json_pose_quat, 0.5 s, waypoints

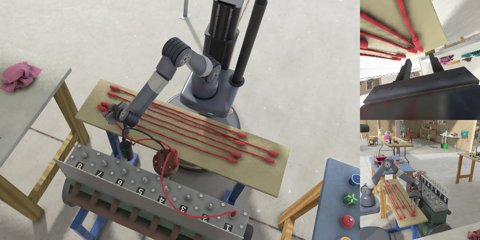R 448 -356 70, -29 -71 -64, 93 -37 -1, 47. Base. Camera 1100 217 1419, -47 -15 -87, -37 93 4
{"arm": {"position": [0.448, -0.356, 0.070], "rotation": [0.236, 0.749, 0.509, -0.353], "gripper": 0.047}, "base": [0.000, 0.000, 0.000]}

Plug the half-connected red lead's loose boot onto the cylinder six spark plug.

{"arm": {"position": [0.443, -0.368, 0.027], "rotation": [0.228, 0.758, 0.495, -0.358], "gripper": 0.023}}
